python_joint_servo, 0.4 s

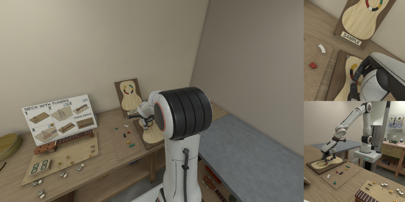R joints 8 9 124 -34 23 29, 573 -88 47, -14 -3 -99, 93 -34 -12, 0, tips 24 51 155, 26 80 157, 9 64 89, -14 61 80, -31 59 72. Torso joints 522. Base. Camera 21 119 726, 74 -35 -58, -43 -90 0
arm.servo_j([0.135, 0.154, 2.171, -0.595, 0.402, 0.509])
arm.gripper.move(0.000)
arm.move_thumb(0.024, 0.051, 0.155)
arm.move_index(0.026, 0.080, 0.157)
arm.move_middle(0.009, 0.064, 0.089)
arm.move_ring(-0.014, 0.061, 0.080)
arm.move_little(-0.031, 0.059, 0.072)
torso.move(0.522)
base.move(0.000, 0.000, 0.000)

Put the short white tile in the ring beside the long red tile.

arm.servo_j([0.246, 0.187, 2.124, -0.038, 0.380, -0.279])
arm.move_thumb(0.025, 0.060, 0.151)
arm.move_index(0.028, 0.071, 0.153)
arm.move_ring(-0.015, 0.060, 0.080)
arm.move_little(-0.030, 0.059, 0.073)
